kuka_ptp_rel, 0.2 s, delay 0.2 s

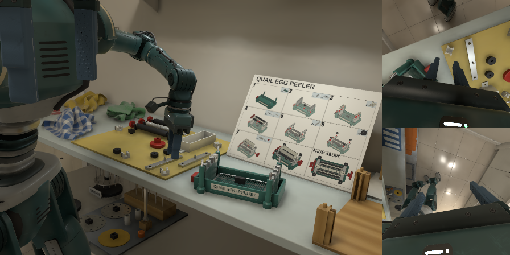R joints 12 116 13 117 -55 99 -150, 303 -373 1243, 0 0 -100, 0 -100 0, 110. L joints 51 77 -75 132 74 -79 -98, 286 286 928, -8 -5 -100, -46 89 -1, 33. Torso joints 476. Base. Camera 481 -707 1304, -14 95 -28, 99 16 4

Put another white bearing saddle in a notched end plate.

R: PTP_REL {A1 0.24, A2 -0.12, A3 -0.11, A4 0.08, A5 -0.04, A6 0.11, A7 0.03}
L: PTP_REL {A1 -0.70, A2 0.35, A3 -0.63, A4 0.83, A5 -1.98, A6 0.93, A7 -0.50}
